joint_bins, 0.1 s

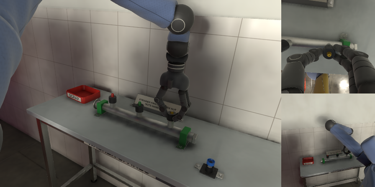R joints 120 8 103 113 62 21 -76, 466 -745 911, -1 0 -100, -73 -68 1, 26, tips 0 -25 177, 15 23 178, -15 23 178. Torso joints 562. Base. Camera -159 -408 1293, 87 -29 -40, -30 -95 4

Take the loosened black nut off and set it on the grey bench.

128 128 128 128 128 128 128 18 128 128 128 128 128 128 128 128 128 128 128 128 128
